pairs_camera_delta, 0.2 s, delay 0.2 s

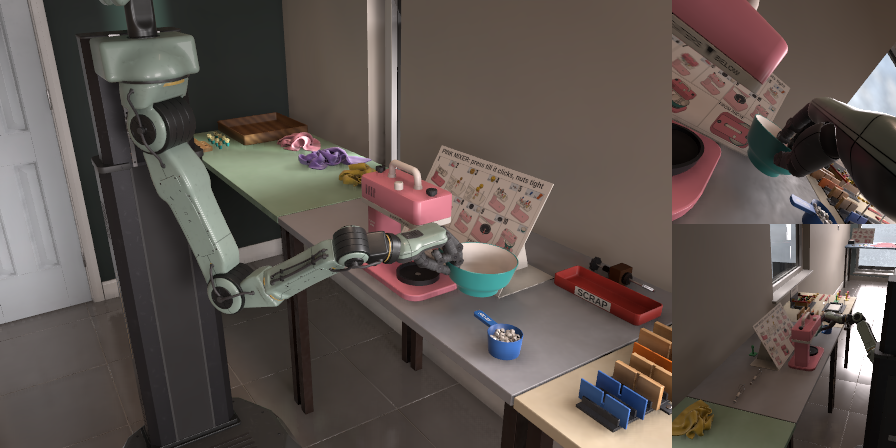R 254 93 1376, 62 62 49, 71 -71 -1, 0, tips 20 46 148, 31 65 150, 5 63 150, -14 51 67. Base. Camera 1549, -3 -92 -39

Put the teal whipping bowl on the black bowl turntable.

position x=-81 y=-20 z=+36 rotation rx=-0.2 ry=-5.9 rz=-2.4 grip=+1 thumb thumb_x=+4 thumb_y=+26 thumb_z=-10 index index_x=-3 index_y=-11 index_z=-5 middle middle_x=+1 middle_y=-13 middle_z=-7 ring ring_x=+0 ring_y=+0 ring_z=+0
